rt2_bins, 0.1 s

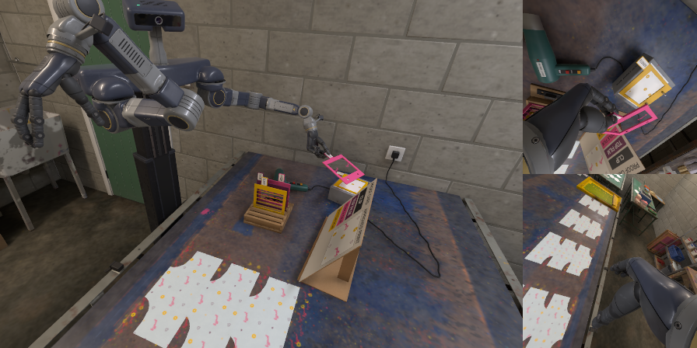R 388 -440 589, 14 6 -99, 12 -99 -5, 96, tips 15 -12 123, 21 106 124, 4 106 125, -13 107 122, -28 104 102. L 545 536 237, 93 -19 -30, 30 -2 95, 0, tips 15 -41 125, 25 -53 126, 6 -53 124, -10 -43 56, -22 -42 51. Base. Camera 971 -594 790, -51 69 -51, 79 61 5

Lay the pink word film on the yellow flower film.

0 128 128 128 128 128 128 0 128 128 128 128 128 128 128 128 128 128 128 128 128 128 128 135 141 118 127 119 137 255 128 128 128 128 128 128 128 128 128 128 128 128 128 128 128 128 128 128
